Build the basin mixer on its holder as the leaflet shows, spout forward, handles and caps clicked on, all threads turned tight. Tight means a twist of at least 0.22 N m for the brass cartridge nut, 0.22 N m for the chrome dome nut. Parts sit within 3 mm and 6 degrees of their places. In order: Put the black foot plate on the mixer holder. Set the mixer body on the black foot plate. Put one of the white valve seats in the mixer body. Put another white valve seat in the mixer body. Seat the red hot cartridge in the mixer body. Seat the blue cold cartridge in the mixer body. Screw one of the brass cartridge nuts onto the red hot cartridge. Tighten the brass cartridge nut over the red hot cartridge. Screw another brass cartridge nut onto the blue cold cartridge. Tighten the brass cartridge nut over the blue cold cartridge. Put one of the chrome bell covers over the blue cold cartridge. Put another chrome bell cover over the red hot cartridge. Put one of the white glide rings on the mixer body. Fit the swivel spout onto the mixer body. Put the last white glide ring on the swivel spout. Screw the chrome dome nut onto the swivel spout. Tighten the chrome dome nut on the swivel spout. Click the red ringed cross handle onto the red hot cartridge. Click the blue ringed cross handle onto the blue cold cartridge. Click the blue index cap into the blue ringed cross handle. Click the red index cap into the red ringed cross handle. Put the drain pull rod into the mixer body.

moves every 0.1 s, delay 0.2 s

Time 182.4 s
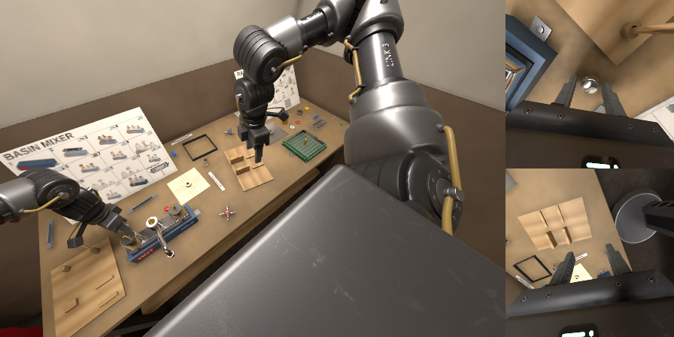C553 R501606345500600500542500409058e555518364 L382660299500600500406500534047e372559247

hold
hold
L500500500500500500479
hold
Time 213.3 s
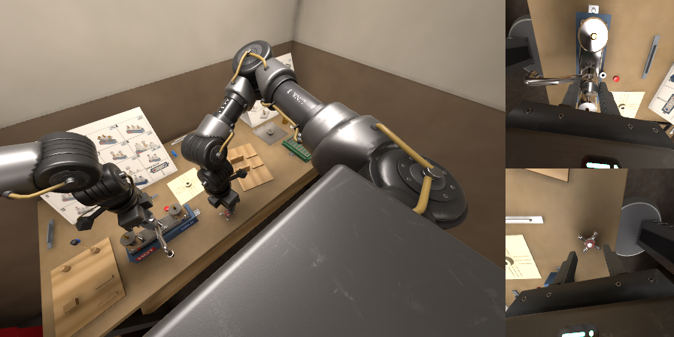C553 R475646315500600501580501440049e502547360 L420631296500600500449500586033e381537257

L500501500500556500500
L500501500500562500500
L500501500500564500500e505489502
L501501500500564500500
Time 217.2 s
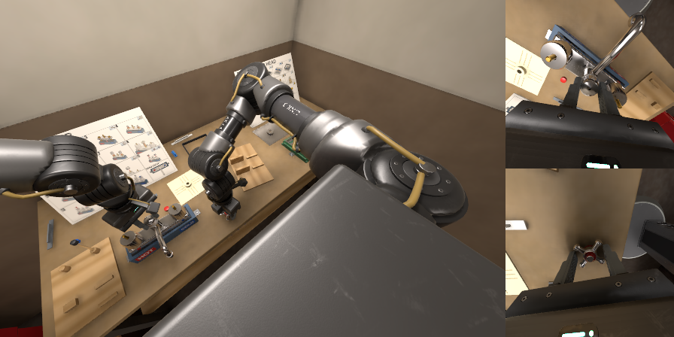C553 R475660315500600500580500440049e502559359 L420632296500600500456500410032e391520260

hold
hold
R500499499500500500475 L501500499500502500511
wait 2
R500500500
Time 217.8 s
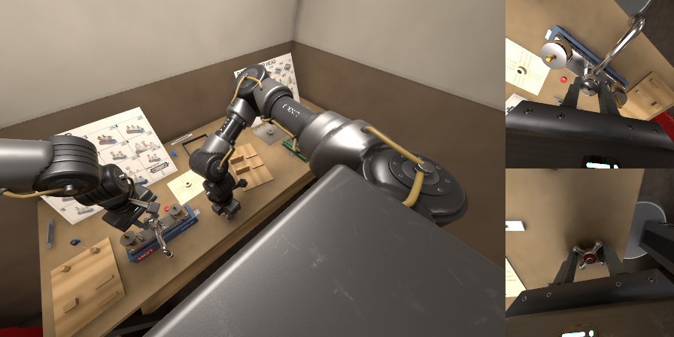C553 R475661315500600500580500440049e502560360 L420632296500600500456500410032e391520260

L500500501
hold
hold
hold
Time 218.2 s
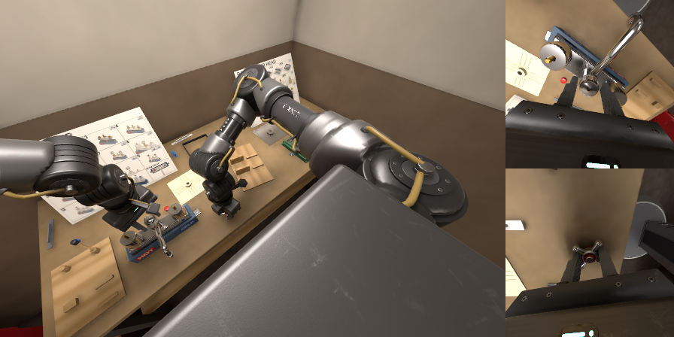C553 R475661315500600500580500440031e502560360 L420632296500600500454500411043e391520260

R500495500500500500490 L500495500
R500486500500500500490 L500488500
R495472497500499500490 L498479497
R488459491500497500500 L496474491500499500500
R479454484500494500500 L490475481500498500500
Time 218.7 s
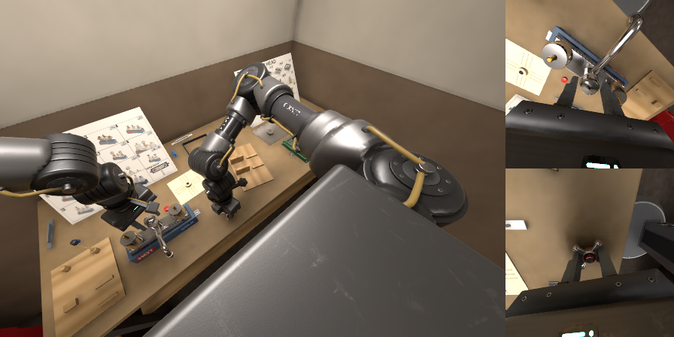C553 R475659315500600500580500440030e502558360 L420630296500600500454500411043e392518259

R471456478501493500500e471460480 L483481467500497500500
R466460475500492499500e469463475 L477487458500497500500e472490463
R463461474500491499500 L475489454500497500500e467496458
R464461474500491500500 L476489455500497500500e469497457
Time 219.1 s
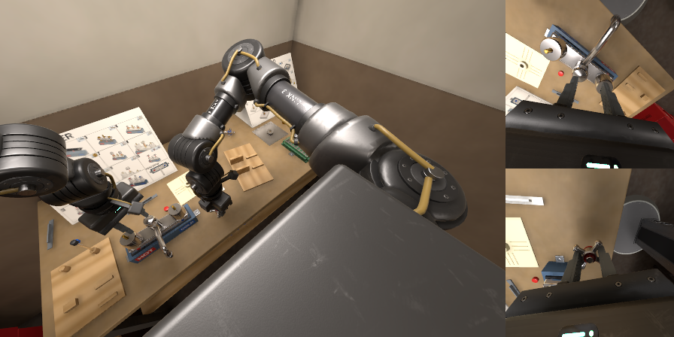C553 R468642310499600500584500445030e495544355 L416621289500600500456500410043e387510251

R465461475500491501500 L478489458500497500500e471500456
R467463476500492501500 L483495466499497500500e476507465
R469466477499492500500 L490504479e484511481
R474476482499494500500 L495508491
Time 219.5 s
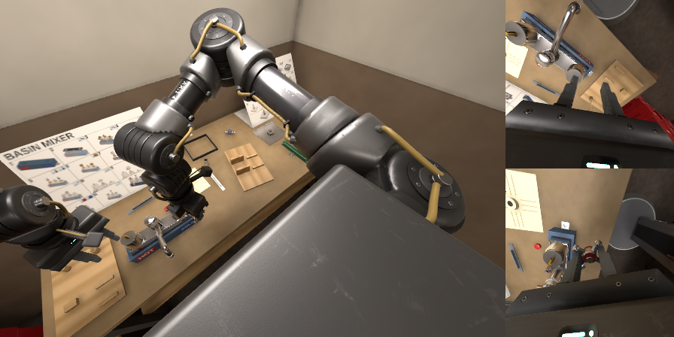C553 R453626299500600500590500456030e484530344 L407616271500600501460501408043e375509233

R484492490500496500500 L498505498
R493502496
hold
hold
